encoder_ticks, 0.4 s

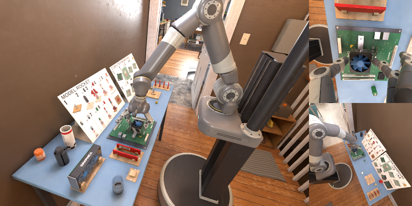R joints -8 26 12 123 -20 35 19, 489 142 80, 3 1 -100, 100 0 3, 69, tips 0 -47 176, 30 113 166, 0 45 178, -30 113 166. Torso joints 735. Base. Camera 283 764 672, 16 -82 -55, -96 -26 11
1959,2346,2184,3446,1825,2441,2261,69,0,-47,176,30,113,166,0,45,178,-30,113,166,735,0,0,2048

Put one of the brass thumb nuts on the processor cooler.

1960,2342,2185,3446,1825,2446,2259,70,0,-48,176,30,124,157,0,46,178,-30,124,158,735,0,0,2048
